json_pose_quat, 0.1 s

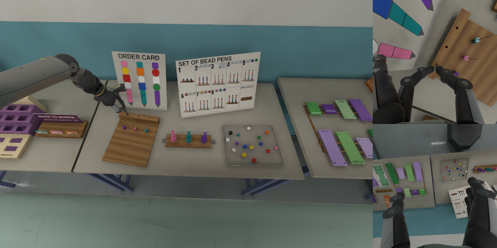R 392 -501 536, 0 0 -100, 0 100 0, 126, tips 0 -75 145, 23 74 147, 0 74 147, -23 74 147. L 611 339 104, 17 -28 -94, -95 -29 -8, 2, tips 0 11 145, 23 -96 134, 0 -9 147, -23 -96 134. Base. Head 2 59. Camera 123 2 763, 52 2 -86, 4 -100 0
{"right": {"position": [0.392, -0.501, 0.536], "rotation": [0.001, 0.000, -1.000, -0.001], "gripper": 0.126, "thumb": [0.000, -0.075, 0.145], "index": [0.023, 0.074, 0.147], "middle": [0.000, 0.074, 0.147], "ring": [-0.023, 0.074, 0.147]}, "left": {"position": [0.611, 0.339, 0.104], "rotation": [0.065, 0.788, -0.593, 0.154], "gripper": 0.002, "thumb": [0.000, 0.011, 0.145], "index": [0.023, -0.096, 0.134], "middle": [0.000, -0.009, 0.147], "ring": [-0.023, -0.096, 0.134]}, "base": [0.000, 0.000, 0.000], "head": [0.035, 1.023]}

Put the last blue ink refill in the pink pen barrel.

{"right": {"rotation": [0.000, 0.000, -1.000, -0.001]}, "left": {"position": [0.611, 0.339, 0.108], "gripper": 0.000, "thumb": [0.000, 0.008, 0.144], "index": [0.023, -0.092, 0.138], "middle": [0.000, -0.005, 0.145], "ring": [-0.023, -0.094, 0.136]}}
